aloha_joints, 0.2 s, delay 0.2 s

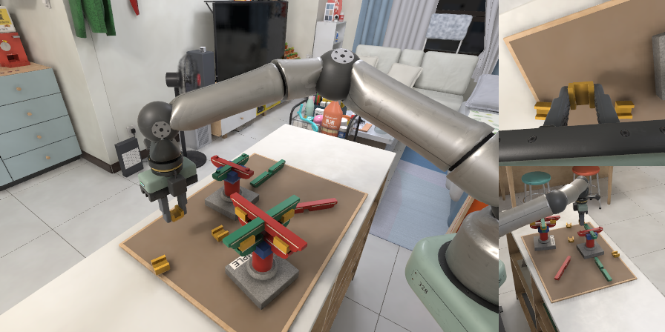R joints -119 -70 -110 77 -65 76 68, 599 -275 854, 0 0 -100, -85 -53 0, 29. Torso joints 477. Camera 524 233 1283, -16 -84 -53, -98 18 1
[-2.073, -1.217, -1.918, 1.349, -1.141, 1.333, 1.182, 0.27, 0.477]

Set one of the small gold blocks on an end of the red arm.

[-1.886, -1.101, -1.828, 1.508, -1.075, 1.374, 1.081, 0.17, 0.477]
